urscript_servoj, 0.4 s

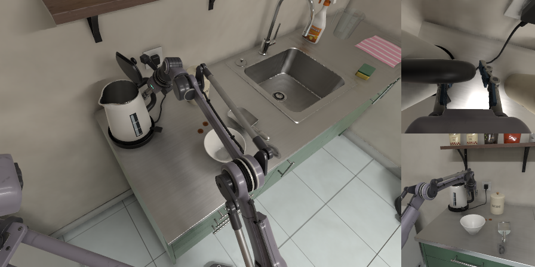R joints -35 53 90 14 58 152, 594 478 1031, 31 47 -83, 85 -53 2, 50. Camera -10 217 1643, 59 5 -81, 16 -98 6
servoj([-0.6125, 0.9234, 1.5751, 0.2464, 1.0199, 2.6609])
rq_move(135)

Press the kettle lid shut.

servoj([-0.5916, 0.7435, 1.5373, 0.2519, 1.0164, 2.6346])
rq_move(159)
